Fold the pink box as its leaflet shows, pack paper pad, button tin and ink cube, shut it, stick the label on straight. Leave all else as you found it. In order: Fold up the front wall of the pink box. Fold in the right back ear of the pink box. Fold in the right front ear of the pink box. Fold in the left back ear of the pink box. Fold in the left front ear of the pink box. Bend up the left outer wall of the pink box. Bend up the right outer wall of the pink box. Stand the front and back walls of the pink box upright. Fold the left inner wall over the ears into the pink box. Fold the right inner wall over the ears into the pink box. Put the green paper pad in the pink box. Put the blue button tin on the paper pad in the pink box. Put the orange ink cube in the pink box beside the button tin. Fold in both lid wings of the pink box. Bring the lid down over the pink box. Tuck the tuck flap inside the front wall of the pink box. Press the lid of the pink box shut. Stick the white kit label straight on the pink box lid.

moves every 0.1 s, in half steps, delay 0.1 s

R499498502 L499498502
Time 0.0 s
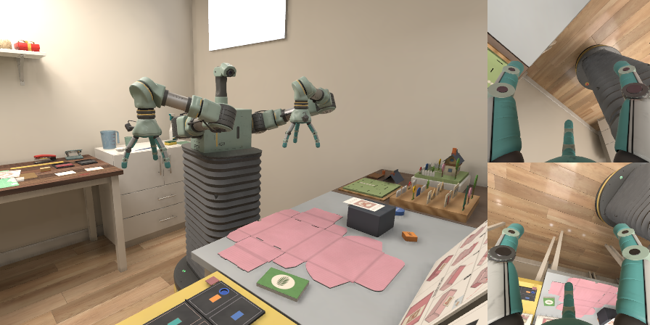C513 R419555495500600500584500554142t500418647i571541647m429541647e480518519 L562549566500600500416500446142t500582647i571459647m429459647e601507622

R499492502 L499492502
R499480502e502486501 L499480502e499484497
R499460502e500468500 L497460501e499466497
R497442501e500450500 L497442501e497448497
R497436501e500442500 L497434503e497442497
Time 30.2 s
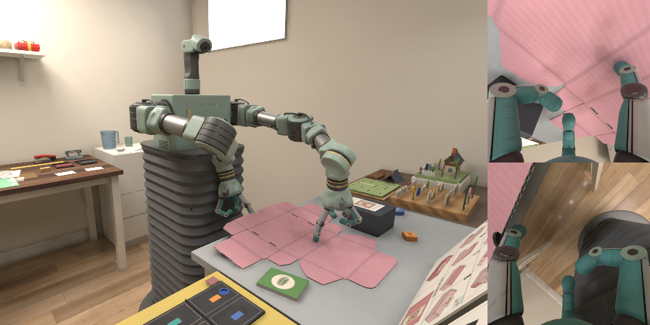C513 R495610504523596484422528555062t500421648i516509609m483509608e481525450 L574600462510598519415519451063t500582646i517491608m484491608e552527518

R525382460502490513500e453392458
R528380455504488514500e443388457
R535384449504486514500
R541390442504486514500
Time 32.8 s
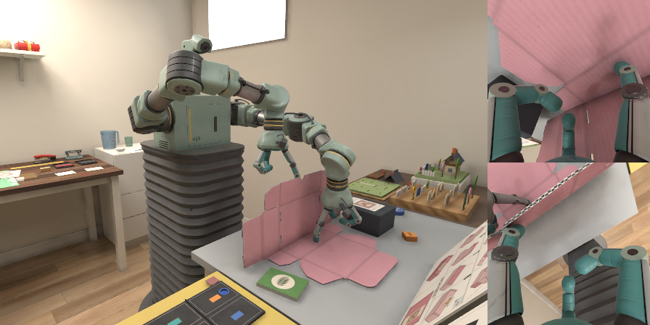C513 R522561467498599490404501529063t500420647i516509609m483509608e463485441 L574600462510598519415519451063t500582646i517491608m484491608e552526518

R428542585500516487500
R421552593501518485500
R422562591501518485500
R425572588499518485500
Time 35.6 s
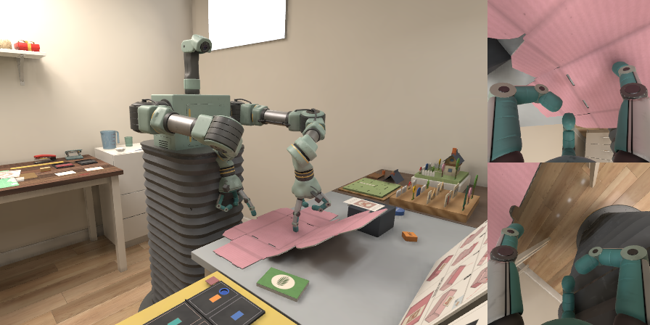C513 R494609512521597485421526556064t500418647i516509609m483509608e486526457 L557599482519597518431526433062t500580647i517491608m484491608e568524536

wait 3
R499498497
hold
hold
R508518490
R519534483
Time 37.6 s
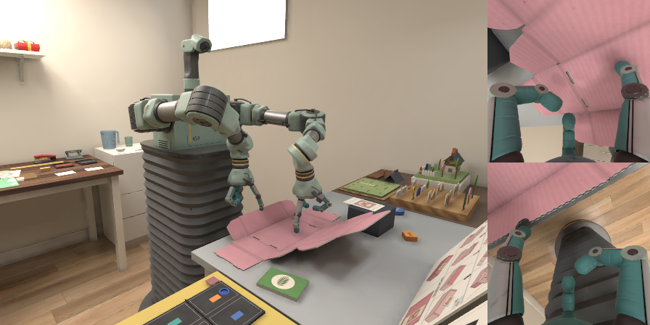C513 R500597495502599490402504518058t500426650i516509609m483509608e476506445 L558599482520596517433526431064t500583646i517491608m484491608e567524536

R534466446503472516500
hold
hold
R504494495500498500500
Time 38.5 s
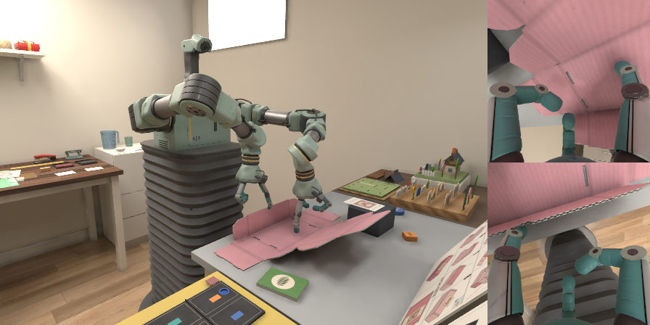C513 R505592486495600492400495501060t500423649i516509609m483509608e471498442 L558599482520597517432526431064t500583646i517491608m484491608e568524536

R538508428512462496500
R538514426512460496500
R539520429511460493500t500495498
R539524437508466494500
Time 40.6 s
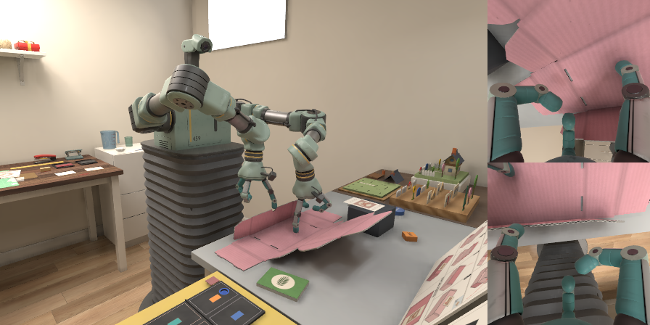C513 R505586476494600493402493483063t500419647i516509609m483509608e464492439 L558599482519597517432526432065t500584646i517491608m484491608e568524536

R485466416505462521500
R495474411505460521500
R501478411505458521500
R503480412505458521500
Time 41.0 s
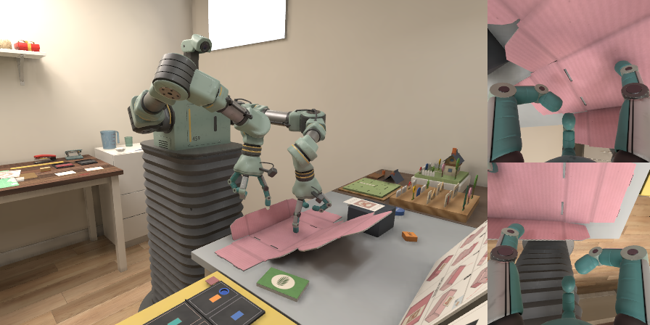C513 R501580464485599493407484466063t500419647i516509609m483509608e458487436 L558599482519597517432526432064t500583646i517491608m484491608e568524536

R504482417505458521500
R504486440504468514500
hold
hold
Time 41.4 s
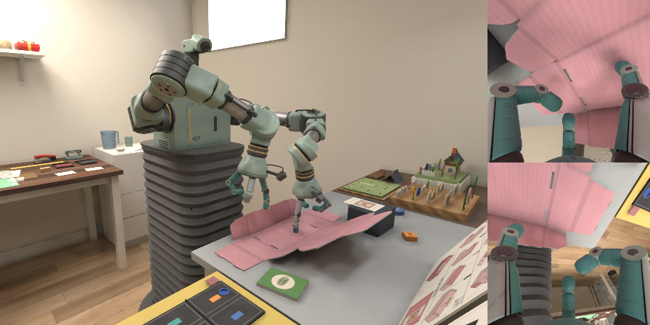C513 R501577451476597492419476447063t500419647i516509609m483509608e457486436 L558599482519597517432526432064t500583646i517491608m484491608e568524536

R499498497499498502500
R498498499
hold
hold
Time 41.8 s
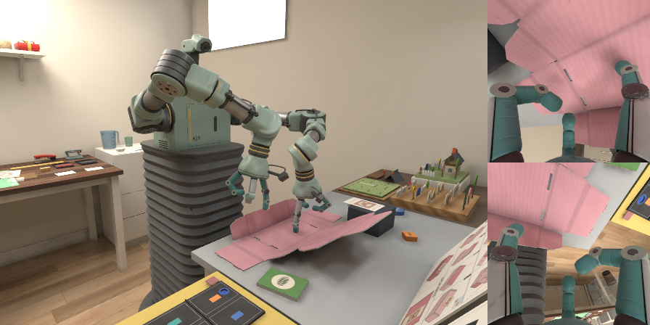C513 R502577450475597491421475444063t500418647i516509609m483509608e457485437 L558599482519597517432526432064t500583646i517491608m484491608e568524536

hold
hold
R499500502
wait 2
R507536505501498504500 L488508540517492500500
R512572508500498511500 L481498574524482504500
R515602512501498515500 L475488602529476508500
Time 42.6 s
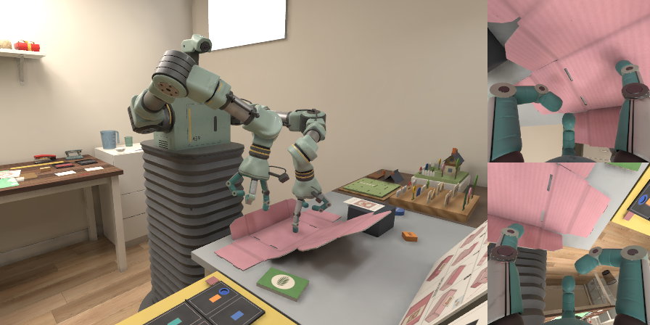C513 R502579450474596491422474444063t500418647i516509609m483509608e458486437 L557599484518596519433526431066t500585645i517491608m484491608e568524536

R511606512499498516500 L479482609526476509500
R483584513500498513500 L483484604521484507500t500497501e525498549
R455556514e497550484 L486486595513490505500
R442526522e475528474 L476490581
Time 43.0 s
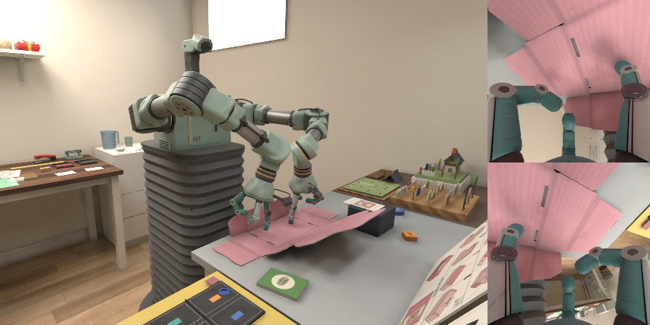C513 R503594452466594491425467443063t500418647i516509609m483509608e467498439 L554597500510594532440532427064t500583646i517491608m484491608e572523543

R439510534500500500500 L464492568
R446502545 L454496560
R451500551 L452498558
R451498555 L450498559
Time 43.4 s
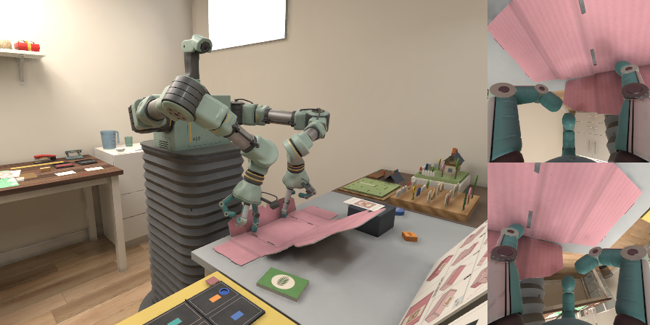C513 R494597457466594491425467443063t500418647i516509609m483509608e463500436 L549596511509594534441533427064t500583646i517491608m484491608e575524551

R450498559 L447498560
R448498558 L447498562
R449498556 L448498558
R455498550 L454498552
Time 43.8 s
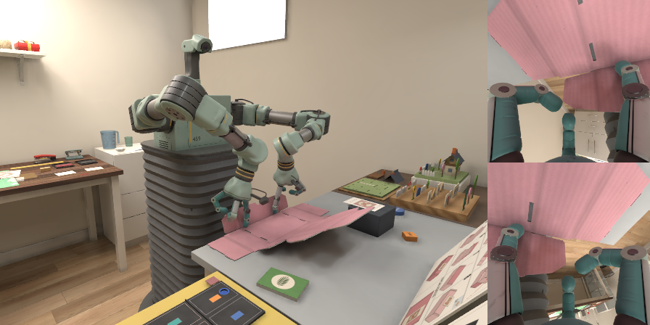C513 R486597465466594491425467443063t500418647i516509609m483509608e462500435 L541596520509594534441533427065t500583646i517491608m484491608e576525554

R462498542 L462498542
R476498528 L476498528
hold
R494498506 L494498506
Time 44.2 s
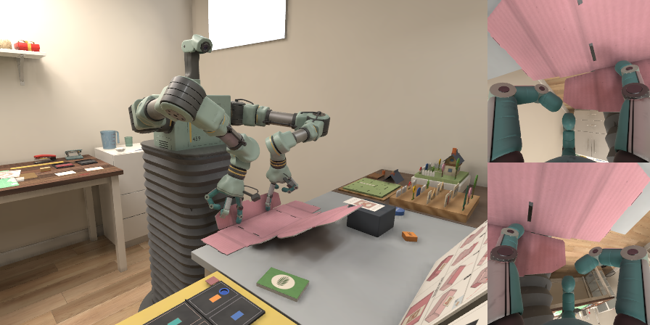C513 R481597472466594491425467443063t500418647i516509609m483509608e462501435 L536596526509594534441533427065t500583646i517491608m484491608e577527557

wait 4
R497498501
hold
hold
R508494494 L507494473
R521490488 L515492444499500497500
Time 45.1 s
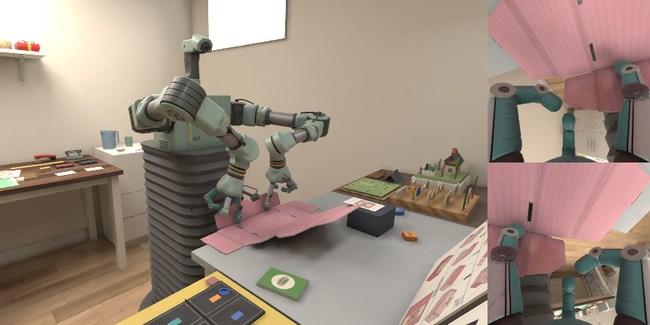C513 R481597472466593491425467443063t500418647i516509609m483509608e462501435 L536596527509593534441533427065t500583646i517491608m484491608e577527557

R532486481 L526492414496506494500
R537484479 L532496397492512493500e475488436
R527488484 L536500385487520489500
L534504383483524488500
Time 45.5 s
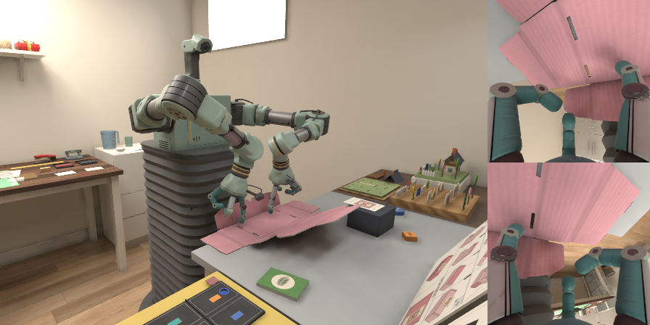C513 R485595470466593491425467443063t500418647i516509609m483509608e463500436 L539596516512594533440533427065t500583646i517491608m484491608e575525550

L528512402483522488500
L521522427487518489500
L513530458
L507532481
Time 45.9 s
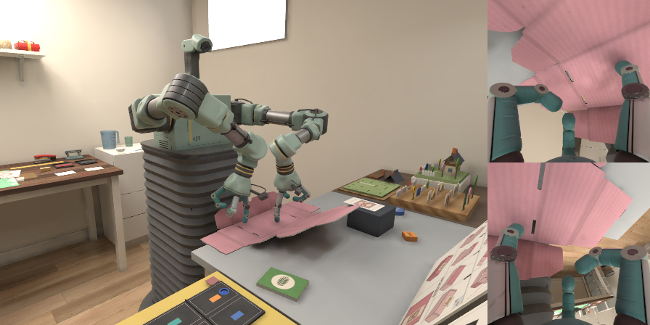C513 R487595468466593491425467443063t500418647i516509609m483509608e463499436 L545598498521595523433531433064t500583646i517491608m484491608e570524541

L504534495
hold
hold
hold
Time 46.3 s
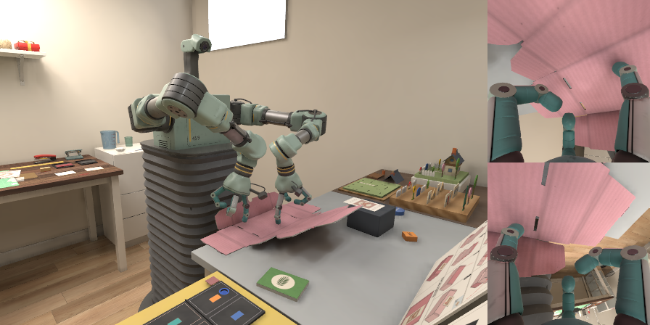C513 R487594469466594491425467443063t500418647i516509609m483509608e464499436 L545599497519597517430526433062t500580646i517491608m484491608e571526543

L502526501
L502524501510496489500
hold
hold
hold
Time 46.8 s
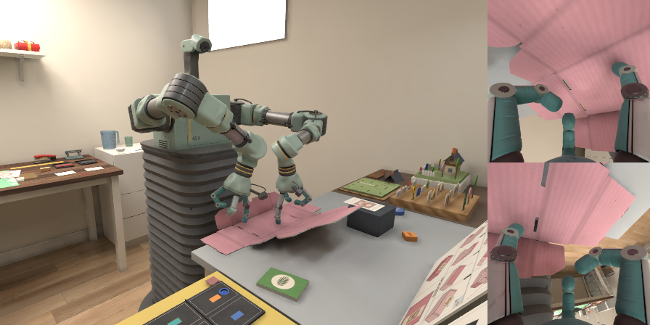C513 R487595469466593491425467443063t500418647i516509609m483509608e463499436 L545599496518597516429524434062t500579647i517491608m484491608e572526544

hold
hold
R501500496
hold
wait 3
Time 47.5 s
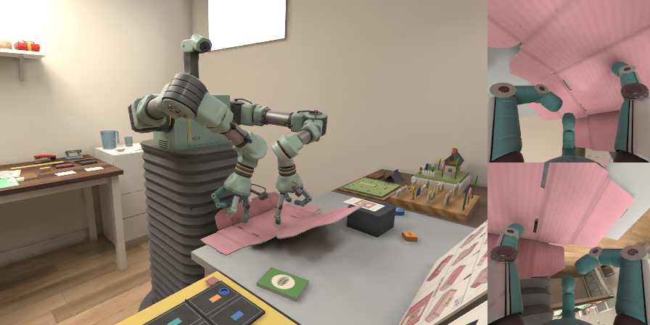C513 R487595468466594491425467443063t500418647i516509609m483509608e463499436 L545599496518597516429524434062t500579647i517491608m484491608e572526544

R503470497501500496500
R507446492505498491500
R507442475509496480500
R503460454515494469500
R498482438518492462500
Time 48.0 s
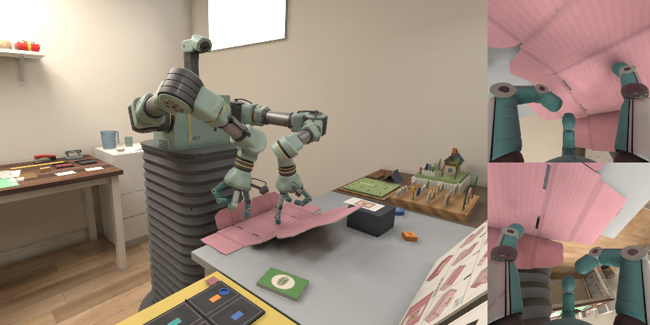C513 R488589468470595493424471442063t500418647i516509609m483509608e460495435 L545599496518597516429524434062t500579646i517491608m484491608e572526543

R497494429521492457500
R500500422522490455500
R504504415522492455500
R516508400518494460500
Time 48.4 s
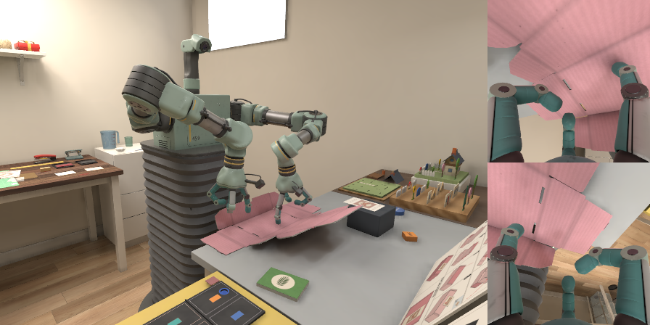C513 R489587458491600502423494436063t500418647i516509609m483509608e440496425 L545599496518597516429524434062t500579647i517491608m484491608e572526544

R529510385512500470500
R540510378506506483500
R547512377500510494500
R552516380497512501500
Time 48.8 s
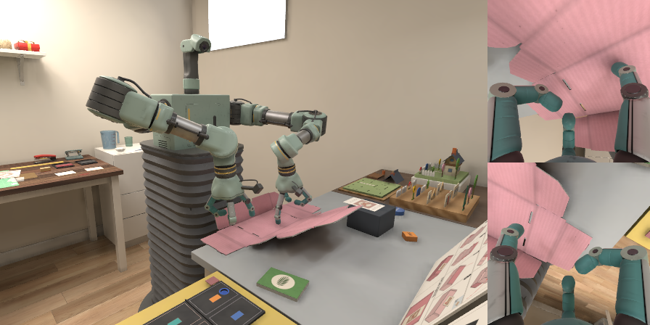C513 R493589442509599510425513436063t500418647i516509609m483509608e425502420 L545599496518597517429524434061t500578647i517491608m484491608e572526543

R551528389497510503500
R545558418503506499500
R535588453509498493500
R523588489515486488500
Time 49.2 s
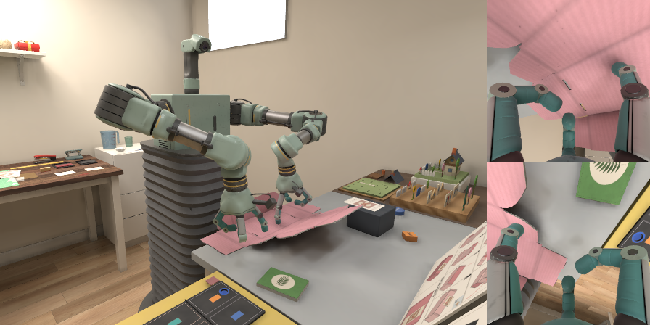C513 R500593424509599509421513440063t500418647i516509609m483509608e430507421 L545599496518597517429524434061t500579647i517491608m484491608e572526543

R512564513518476485500 L501524503
R502522530517468482500
R494490542512466483500
R497472556507470486500
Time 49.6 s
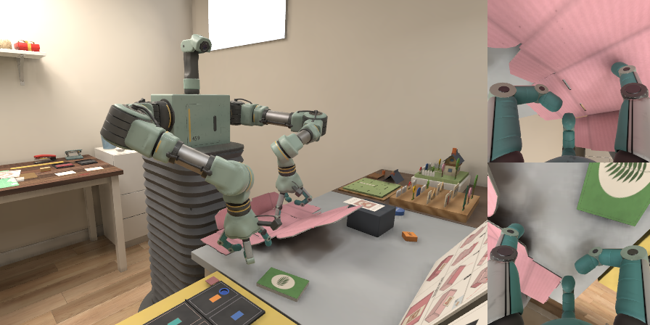C513 R503604424514597519429523434063t500418647i516509609m483509608e431517420 L545599496518597517429524434061t500578647i517491608m484491608e572526544

R504470573504476489500
R518478582500488494500e516482503
R532490585496500499500
R543510576495506502500
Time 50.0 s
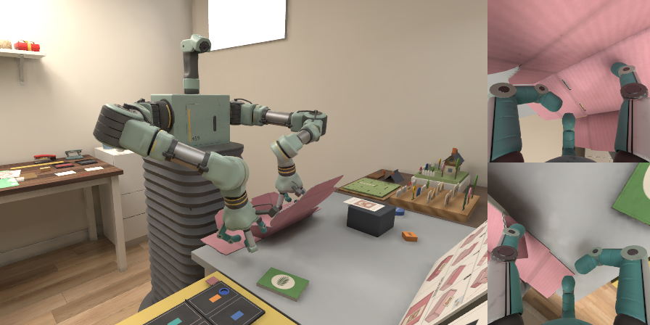C513 R504600435518595524440530426062t500421648i516509609m483509608e430515420 L545599496518597517429524434061t500578647i517491608m484491608e571526543

R548526563495506502500
R541526542
R524518521
hold
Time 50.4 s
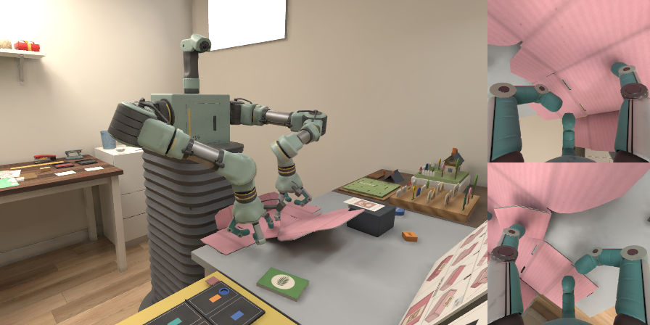C513 R510602444518596521438528427063t500419647i516509609m483509608e437516422 L545599496518597517429524434061t500578647i517491608m484491608e571526543

hold
hold
R470474489
R440450477
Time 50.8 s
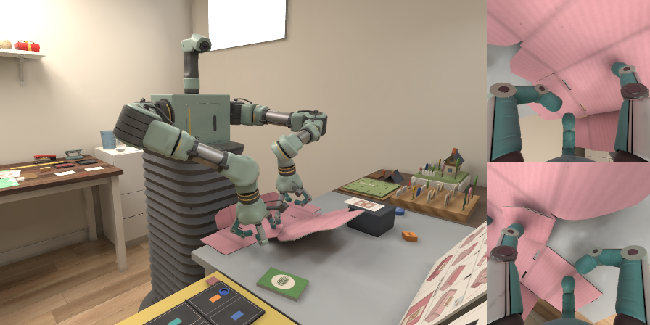C513 R511603445518596521438528427063t500419647i516509609m483509608e438517422 L545599496518597516429524434061t500578647i517491608m484491608e571526543

R411432463499502502500
R398430458499502504500
R395436468494508513500
R396442483490514524500
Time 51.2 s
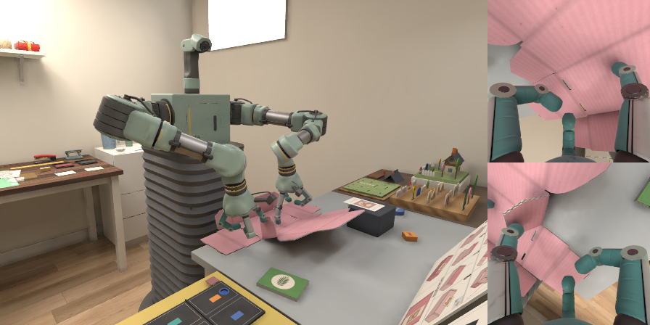C513 R501595441518596520437527427063t500418647i516509609m483509608e426511420 L545599496518597516429524434061t500579647i517491608m484491608e571526543

R401448497486518533500
R406452508483520536500
R411454512482522538500
R415456513483522536500e500434517
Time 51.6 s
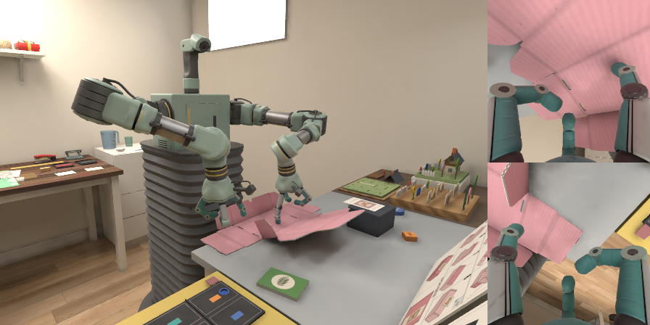C513 R484586439506599513429513431063t500418647i516509609m483509608e417501420 L545599496518597517429524434061t500578647i517491608m484491608e571526543

R440468509488516528500e504450514
Re507472509
R487492502497504508500
hold
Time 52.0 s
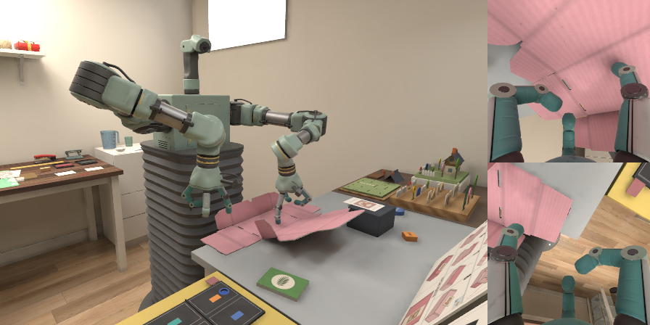C513 R473581441491599506422497438063t500418647i516509609m483509608e417493422 L545599496518597516429524434061t500578647i517491608m484491608e572526543

R498498499499500502500
hold
hold
hold
hold
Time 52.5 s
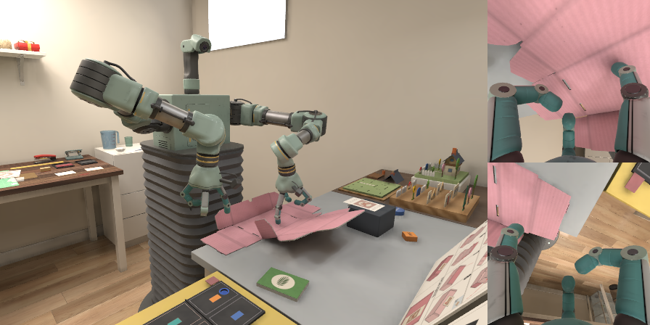C513 R472581441489599506421495438063t500418647i516509609m483509608e417493422 L545599496518597517429524434061t500578647i517491608m484491608e571526543

R502500501
R504500501
hold
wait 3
R468506531503502499500
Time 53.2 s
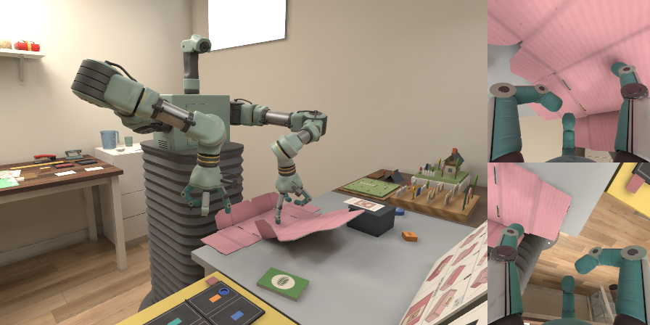C513 R473581441489599506421495438063t500418647i516509609m483509608e418493422 L545599496518597517429524434061t500578647i517491608m484491608e572526543

R436512562508504496500
R407520591510506495500
R402528599510506495500e423552490
R420554597510504497500e454570486
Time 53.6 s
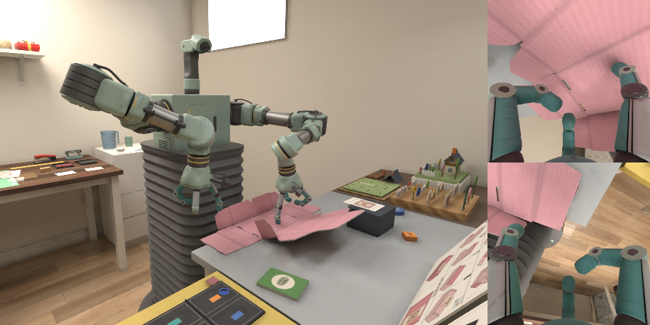C513 R464583450491599509420498440063t500418647i516509609m483509608e411495421 L545599496518597516429524434061t500578647i517491608m484491608e572526543

R446582587
R479596578
R509594567501500498500
R537570540496502494500
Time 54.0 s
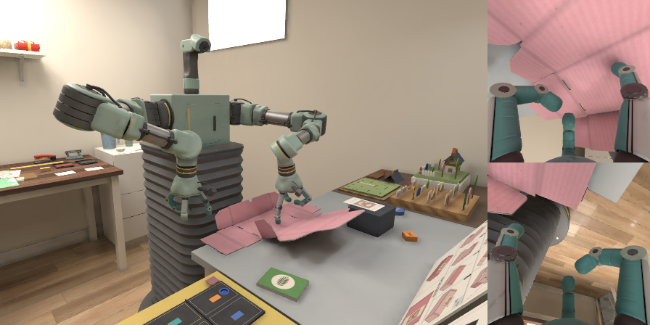C513 R455595464492599512419501441063t500418647i516509609m483509608e408506419 L545599496518597517429525434061t500578647i517491608m484491608e571526543

R556544509491504490500
R568514475487504489500
R573494455487504489500
R583486457493502495500
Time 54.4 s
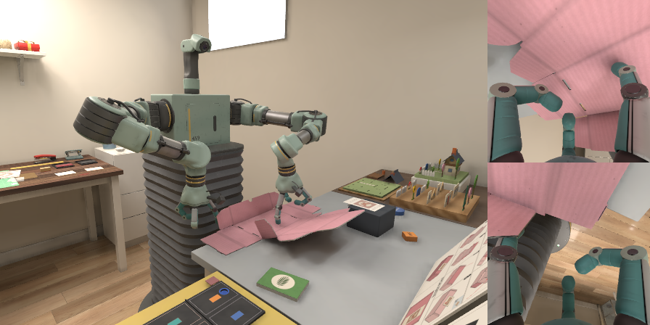C513 R464602465497600507419502442063t500418647i516509609m483509608e418513419 L545599496518597516429524434061t500578647i517491608m484491608e571526543

R591486468500500500500
R597494496512496508500e586492515
R594502522520494515500
R578508550526492522500
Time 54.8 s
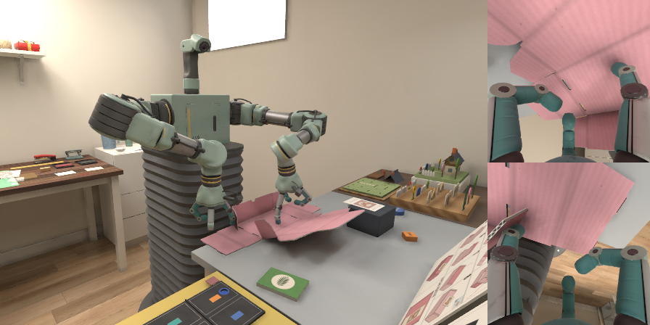C513 R477600461496600508419501442063t500420647i516509609m483509608e426511420 L545599496518597517429524434061t500578647i517491608m484491608e571526543

R559510567527492526500
R535508559520494522500
R517504538512496513500
hold
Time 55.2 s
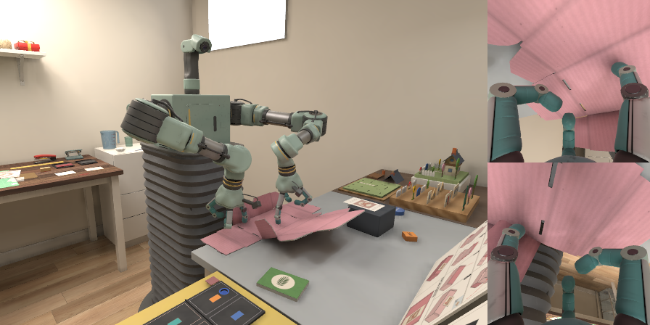C513 R486602471482596521421499438063t500419647i516509609m483509608e444514424 L545599496518597516429524434062t500579647i517491608m484491608e572526543

hold
hold
hold
hold
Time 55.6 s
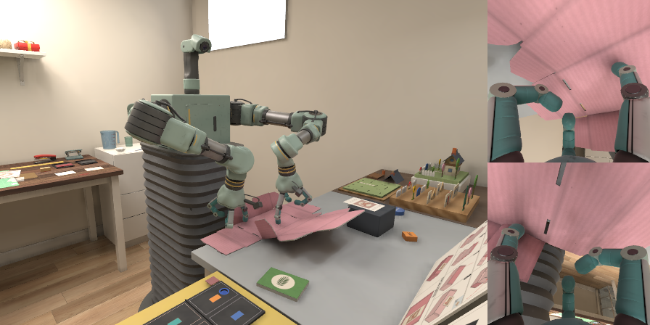C513 R486602471482596522421499438063t500419647i516509609m483509608e444515424 L545599496518597516429524434062t500579647i517491608m484491608e572526543

hold
R499500497
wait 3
R524500487494498500500
R548500472484494497500
R561496458469488491500
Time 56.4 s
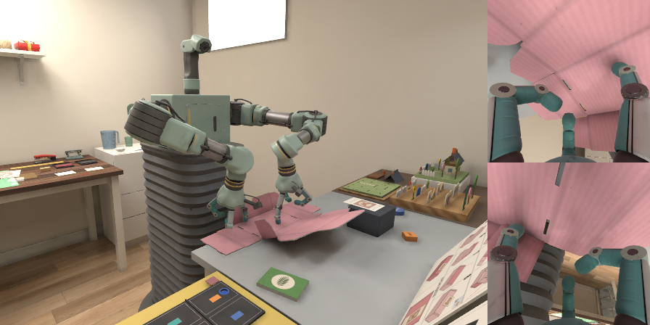C513 R487602471482596521422499438063t500418647i516509609m483509608e444515424 L545599496518597516429524434061t500579647i517491608m484491608e572526543

R558492450456482487500
R545496454452480485500
R533506461458482487500
R519520475471488492500
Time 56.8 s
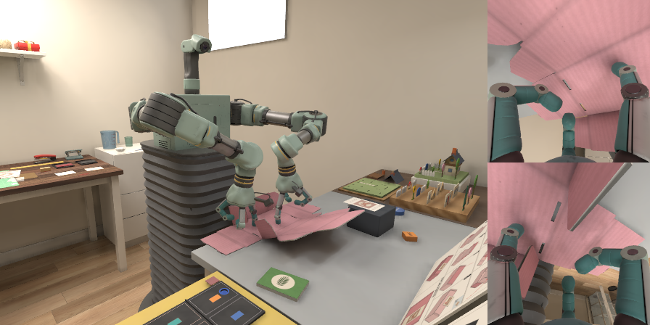C513 R496602463486599501426490433063t500418647i516509609m483509608e453509428 L545599496518597516429524434062t500579647i517491608m484491608e572526543

R510530484
R503534491
hold
hold
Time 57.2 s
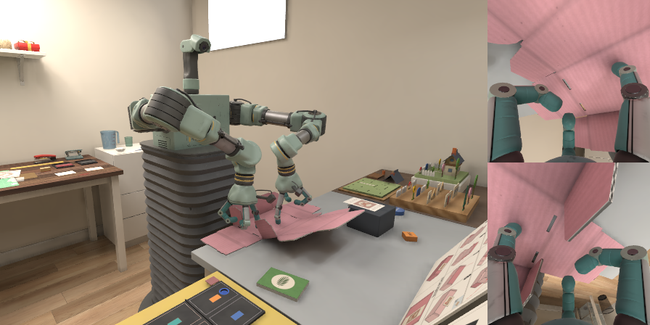C513 R498602461493599491430489429065t500415645i516509609m483509608e455508429 L545599496519597516430525433061t500579647i517491608m484491608e571526543

hold
hold
hold
L503496510
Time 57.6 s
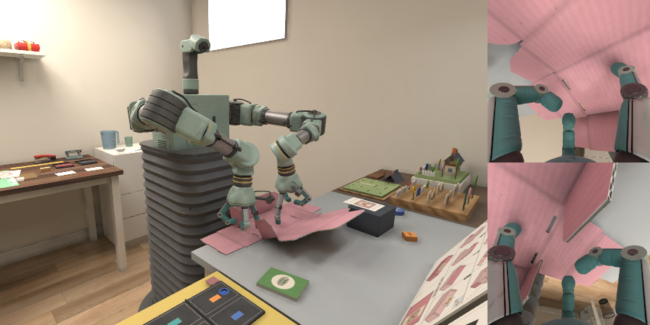C513 R498603460495600493431492429065t500415645i516509609m483509608e453509428 L544599496518597517430525433061t500578647i517491608m484491608e571526543

L500464517
L503436528507496492500
L506414538500496500500t500501500
L525428557488496511500
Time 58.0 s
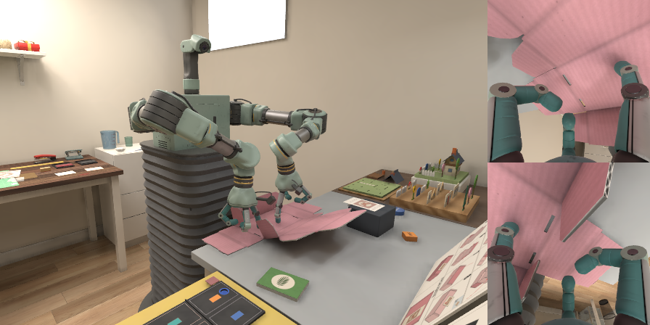C513 R499603460495600493430492429068t500412644i516509609m483509608e453509428 L545596498521596520431528433064t500583646i517491608m484491608e571523543

L543454570477496524500
L558480577470496532500
R497520501 L566494578467496535500
L574502574464494536500
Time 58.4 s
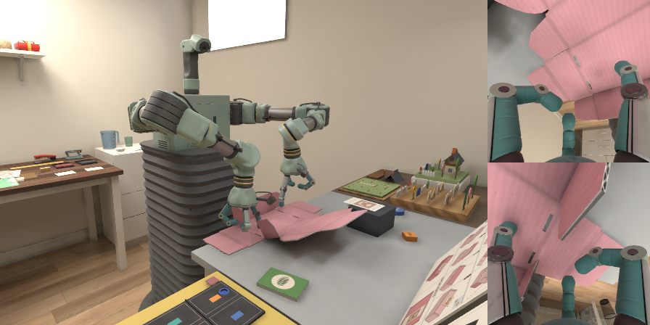C513 R499603460495600493430492429068t500411643i516509609m483509608e453509428 L551587508509599509430512429064t500583646i517491608m484491608e580520568

L583504567465490534500
L596506540474482527500
L607508510484474516500
L610510481496468505500
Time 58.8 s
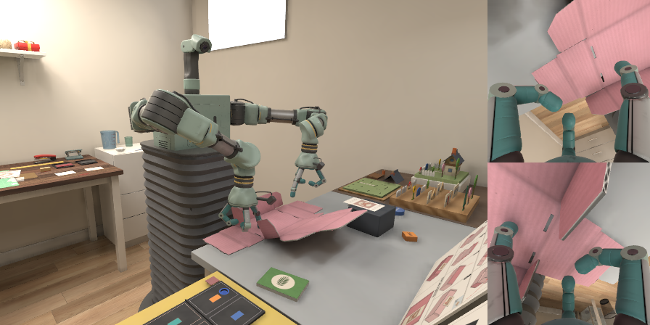C513 R499603460495600493430491429068t500412644i516509609m483509608e453509428 L561587516492599493433489426064t500583646i517491608m484491608e581524589

L608514463504466499500
L595530457504470499500
L580552458501476503500
L552582465495488509500
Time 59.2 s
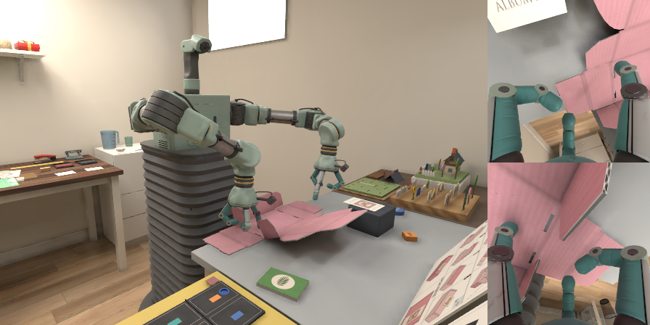C513 R499603460495600493430491429068t500412644i516509609m483509608e453509428 L578590512491599491447487416064t500583646i517491608m484491608e581525588

L526598475489502513500
L500578487485518514500
L486542497483530513500
L478500501482540511500
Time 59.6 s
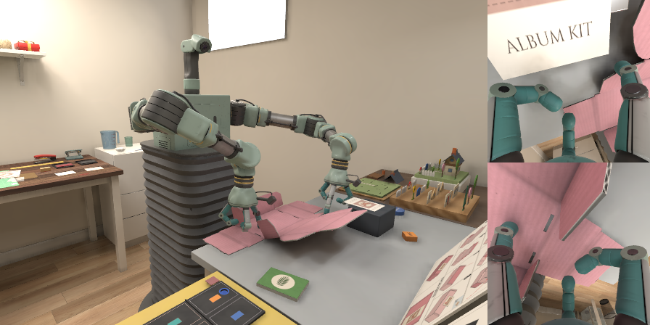C513 R499603460495600493430492429068t500412644i516509609m483509608e453509428 L584603507485598487450481415064t500583646i517491608m484491608e580533583

L468480501485546507500
L455470495486546504500
L442468484489542500500
L430474471493528495500
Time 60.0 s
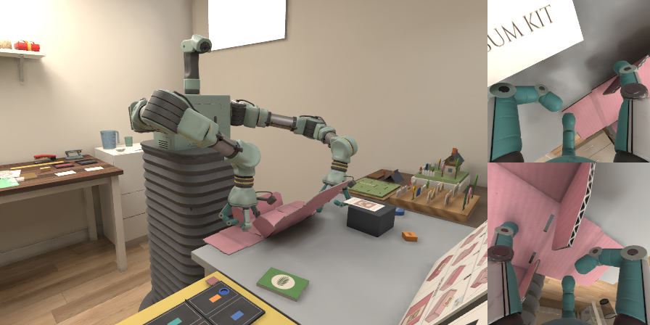C513 R499603460495600493430491429068t500412644i516509609m483509608e453509428 L580602507477596482434471430064t500582646i517491608m484491608e580534586

L423486460496516492500t500501500
L424508450500506494500t500502500
L434526447502502494500t500505499
L458526458501498496500t500501499
